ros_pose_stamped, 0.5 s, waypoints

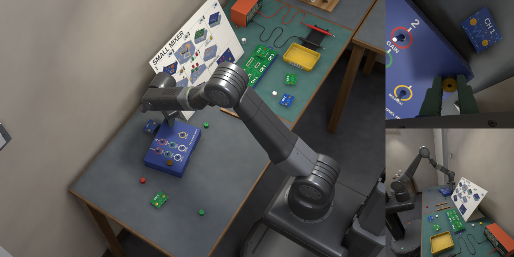R 653 -4 69, -1 0 -100, 91 -42 -1, 19. Base. Camera -75 752 1652, 34 -41 -85, -83 -56 -6
pose: {position: {x: 0.6527, y: -0.0041, z: 0.0686}, orientation: {x: -0.844, y: -0.537, z: 0.002, w: 0.003}}
gripper: {position: 0.0187}
base: {forward: 0.0000, left: 0.0000, turn_left: 0.000}

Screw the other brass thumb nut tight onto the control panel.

pose: {position: {x: 0.6534, y: -0.0049, z: 0.0689}, orientation: {x: -0.981, y: -0.194, z: 0.000, w: 0.000}}
gripper: {position: 0.0125}
